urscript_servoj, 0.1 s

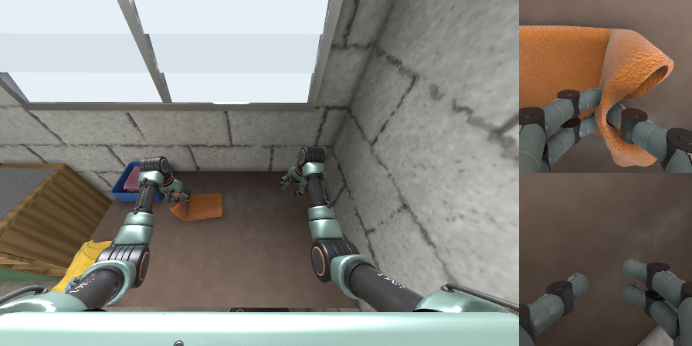R joints 27 -8 79 2 -99 -41, 578 -136 118, 10 17 -98, 70 69 19, 29, tips 0 -24 146, 12 23 147, -12 23 147. L joints 24 18 74 20 -99 -88, 541 355 79, 0 -7 -100, -10 99 -7, 0, tips 0 8 142, 12 -9 144, -12 -9 144. Torso joints 851. Base. Head 0 50. Camera 131 2 768, 64 0 -77, 0 -100 0
servoj([0.4670, -0.1471, 1.3782, 0.0358, -1.7341, -0.7208]) # right
rq_move(195) # right
set_thumb([0.000, -0.024, 0.146]) # right
set_index([0.012, 0.023, 0.147]) # right
set_middle([-0.012, 0.023, 0.147]) # right
servoj([0.4230, 0.3075, 1.2902, 0.3529, -1.7244, -1.5425]) # left
rq_move(255) # left
set_thumb([0.000, 0.008, 0.142]) # left
set_index([0.012, -0.009, 0.144]) # left
set_middle([-0.012, -0.009, 0.144]) # left
set_torso([0.851])
set_base([0.000, 0.000, 0.0000])
set_head([0.0008, 0.8737])

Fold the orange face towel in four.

set_middle([-0.012, 0.023, 0.146]) # right
servoj([0.4294, 0.2213, 1.3097, 0.2126, -1.7491, -1.5241]) # left
set_thumb([0.000, -0.015, 0.128]) # left
set_index([0.012, 0.010, 0.135]) # left
set_middle([-0.012, 0.010, 0.135]) # left
set_base([0.000, 0.000, -0.0003])
set_head([0.0009, 0.8723])
